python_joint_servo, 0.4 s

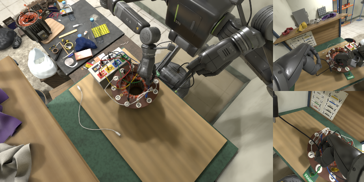R joints 106 17 -94 108 70 -62 87, 427 105 185, -14 28 -95, 94 33 -4, 1, tips 17 35 107, 18 56 109, 6 45 63, -10 43 56, -22 42 51. L joints 107 66 -48 121 93 -91 65, 386 221 415, 16 -37 -91, -98 -1 -17, 0, tips 18 -40 107, 19 -52 108, 7 -45 63, -10 -43 56, -22 -42 51. Torso joints 263. Base. Camera 687 294 832, -23 -29 -93, -74 67 -2
right.servo_j([1.852, 0.300, -1.642, 1.890, 1.215, -1.076, 1.513])
right.gripper.move(0.001)
right.move_thumb(0.017, 0.035, 0.107)
right.move_index(0.018, 0.056, 0.109)
right.move_middle(0.006, 0.045, 0.063)
right.move_ring(-0.010, 0.043, 0.056)
right.move_little(-0.022, 0.042, 0.051)
left.servo_j([1.865, 1.143, -0.838, 2.116, 1.624, -1.593, 1.129])
left.gripper.move(0.000)
left.move_thumb(0.018, -0.040, 0.107)
left.move_index(0.019, -0.052, 0.108)
left.move_middle(0.007, -0.045, 0.063)
left.move_ring(-0.010, -0.043, 0.056)
left.move_little(-0.022, -0.042, 0.051)
torso.move(0.263)
base.move(0.000, 0.000, 0.000)

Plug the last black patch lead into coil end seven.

right.servo_j([1.825, 0.300, -1.661, 1.902, 1.175, -1.067, 1.533])
right.gripper.move(0.000)
right.move_thumb(0.021, 0.062, 0.087)
right.move_index(0.025, 0.030, 0.088)
right.move_middle(0.006, 0.044, 0.063)
right.move_ring(-0.010, 0.043, 0.055)
right.move_little(-0.021, 0.042, 0.051)
left.servo_j([1.865, 1.144, -0.838, 2.114, 1.624, -1.593, 1.127])
left.move_thumb(0.021, -0.058, 0.094)
left.move_index(0.023, -0.035, 0.096)
